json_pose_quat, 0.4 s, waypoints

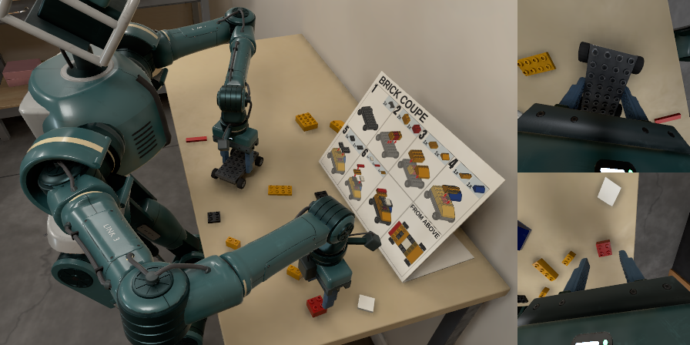R 486 -299 936, 1 0 -100, 39 -92 0, 54. L 306 103 903, 1 1 -100, -88 48 -1, 63. Base. Camera 376 -737 1661, -1 73 -69, 100 1 -1
{"right": {"position": [0.486, -0.299, 0.936], "rotation": [0.000, 0.980, 0.200, 0.005], "gripper": 0.054}, "left": {"position": [0.306, 0.103, 0.903], "rotation": [0.006, -0.512, 0.859, 0.000], "gripper": 0.063}, "base": [0.000, 0.000, 0.000]}

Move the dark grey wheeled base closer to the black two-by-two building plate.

{"right": {"position": [0.486, -0.299, 0.935]}, "left": {"position": [0.305, 0.101, 0.895], "rotation": [0.005, -0.512, 0.859, -0.001], "gripper": 0.054}}
